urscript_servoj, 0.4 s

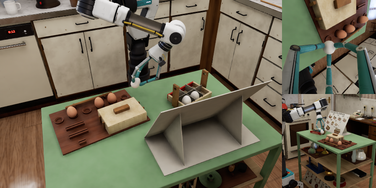R joints 121 30 -121 93 -77 106 13, 490 -239 109, -24 -53 -81, -69 -50 53, 31, tips 0 -21 199, 19 12 199, -20 11 199. Torso joints 251. Base. Camera 1342 -627 737, -72 34 -60, 45 89 -3
servoj([2.1120, 0.5323, -2.1193, 1.6204, -1.3498, 1.8502, 0.2219])
rq_move(209)
set_thumb([0.000, -0.021, 0.199])
set_index([0.019, 0.012, 0.199])
set_middle([-0.020, 0.011, 0.199])
set_torso([0.251])
set_base([0.000, 0.000, 0.0000])

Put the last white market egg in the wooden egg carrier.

servoj([2.1070, 0.4046, -2.0354, 1.4479, -1.2567, 1.7932, 0.4824])
rq_move(231)
set_thumb([0.000, -0.011, 0.196])
set_index([0.006, 0.002, 0.194])
set_middle([-0.007, 0.005, 0.195])
set_torso([0.252])
set_base([0.000, 0.000, -0.0002])
